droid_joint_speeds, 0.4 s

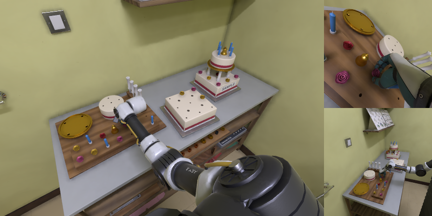R joints 31 7 68 13 -63 -11, 609 -275 53, 0 0 -100, 99 12 0, 22, tips 15 29 124, 23 69 125, 6 62 125, -10 40 64, -21 39 57. Torso joints 451. Base. Head -41 44. Camera 54 -58 717, 54 -47 -70, -66 -76 0

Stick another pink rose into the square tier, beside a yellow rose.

[0.03, 0.03, 0.32, 0.00, -0.35, 0.07, 0.95, -0.001, -0.008, 0.004, 0.002, -0.004, 0.000, 0.000, -0.005, 0.000, 0.000, 0.000, -0.009, -0.001, 0.001, -0.005, 0.000, 0.000, 0.000, 0.000, 0.00, 0.00]
